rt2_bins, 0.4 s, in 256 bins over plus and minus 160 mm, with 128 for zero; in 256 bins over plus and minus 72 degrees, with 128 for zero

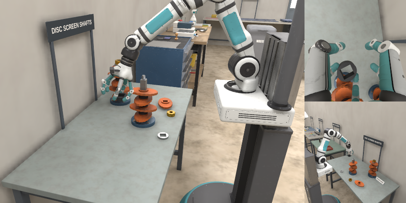R 643 103 252, 34 20 -92, 31 -95 -9, 88, tips 0 -52 146, 49 -16 147, 30 42 147, -30 44 146, -49 -18 146. Base. Camera 332 1154 703, 11 -91 -41, -99 -13 2

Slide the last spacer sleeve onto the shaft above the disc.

0 103 66 162 130 128 124 137 128 128 128 128 128 128 128 128 128 128 126 128 128 130 128 128 128 128
